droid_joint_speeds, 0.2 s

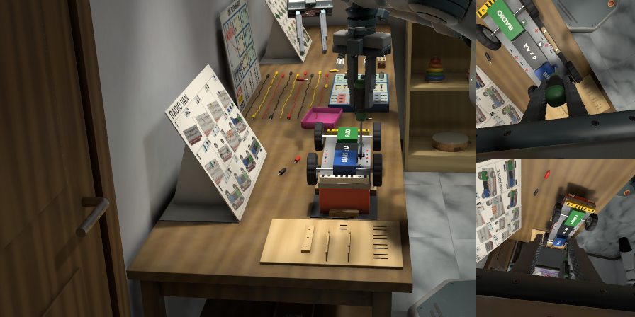R joints 96 59 -74 108 125 -76 -37, 545 -191 316, 0 66 -75, -100 0 0, 52. L joints 126 39 -107 124 116 -81 133, 463 160 261, 0 0 -100, -81 59 0, 29. Torso joints 608. Base. Camera 718 1789 760, 3 -93 -36, -100 -1 -6

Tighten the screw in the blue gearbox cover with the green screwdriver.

[0.00, 0.00, 0.00, 0.00, 0.00, 0.00, 0.00, 0.60, -0.02, 0.01, -0.01, 0.00, -0.02, 0.01, -0.01, 0.85, 0.000, 0.000, 0.000, 0.00]
